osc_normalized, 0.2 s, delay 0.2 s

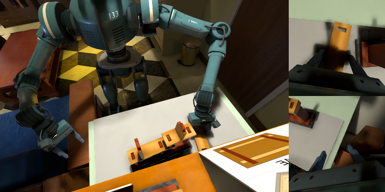R 545 -176 141, 32 31 -90, 71 -71 1, 70. L 501 408 29, 39 0 -92, 2 -100 1, 78. Base. Camera 710 155 705, -57 -1 -82, 8 99 -7

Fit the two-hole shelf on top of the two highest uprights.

[0.000, 0.000, 0.000, 0.000, 0.000, 0.000, -0.27, 0.000, -0.001, -0.002, 0.000, 0.000, 0.000, 0.31, 0.000, 0.000, 0.000]
